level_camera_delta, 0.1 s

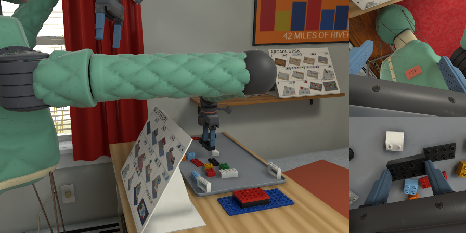R 138 459 1264, 1 100 0, 30 0 -95, 56. L -205 26 995, -9 97 -25, -21 -26 -94, 110. Base. Camera 1336, 0 27 96, 100 2 0

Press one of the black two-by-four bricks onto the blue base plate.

R525493445499501500490 L501500499 B500500500
